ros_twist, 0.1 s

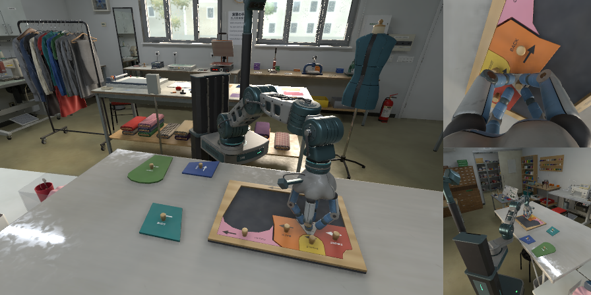R 709 -198 42, 11 -4 -99, -46 89 -8, 24, tips 0 -19 158, 19 0 157, 0 24 158, -23 0 158. Base. Camera 983 -679 516, -75 49 -45, 55 84 1

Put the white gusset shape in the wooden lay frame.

twist: {linear: {x: -0.024, y: -0.003, z: 0.096}, angular: {x: -0.04, y: -0.09, z: -0.05}}
gripper: {position: 0.041}
thumb: {thumb_x: 0.000, thumb_y: 0.000, thumb_z: 0.000}
index: {index_x: -0.018, index_y: 0.000, index_z: 0.005}
middle: {middle_x: 0.000, middle_y: -0.032, middle_z: 0.004}
ring: {ring_x: 0.011, ring_y: 0.000, ring_z: 0.004}
cmd_vel: {linear: {x: 0.000, y: 0.000}, angular: {z: 0.00}}
